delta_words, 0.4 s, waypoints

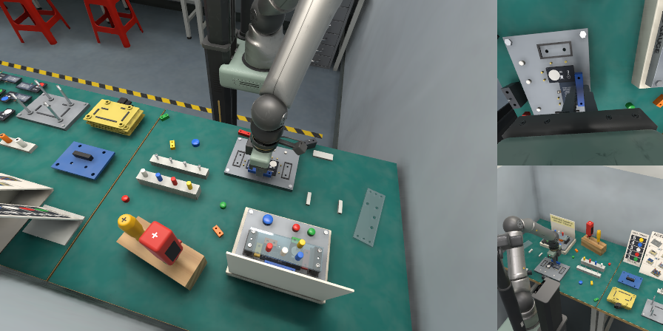R 58 577 374, 0 100 0, -27 0 -96, 13. Base. Camera 1440, 3 83 56, 100 -4 0

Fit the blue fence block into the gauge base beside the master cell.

R right 1 down 9 close 13 B500500500
